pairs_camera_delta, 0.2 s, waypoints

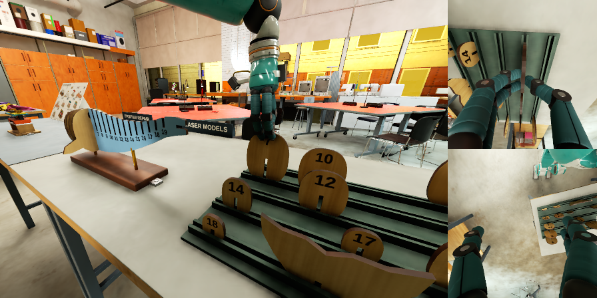R 368 -193 -253, 0 94 34, -75 -22 62, 126, tips 0 -75 146, 12 74 147, -12 74 147. L 98 -37 373, 11 96 24, 51 -27 82, 2, tips 0 11 146, 12 -8 147, -12 -8 147. Base. Head 41 20. Camera 1065, 0 -94 -34

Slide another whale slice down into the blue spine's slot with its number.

R: position x=+0 y=+0 z=+0 | L: position x=-1 y=-15 z=-5 rotation rx=+0.0 ry=+0.0 rz=-0.1 grip=-2 thumb thumb_x=+0 thumb_y=-25 thumb_z=-15 index index_x=+0 index_y=+19 index_z=-10 middle middle_x=+0 middle_y=+19 middle_z=-10 | base forward=+0 left=+0 turn_left=+0.0 | head pan=-0.1 tilt=+0.0
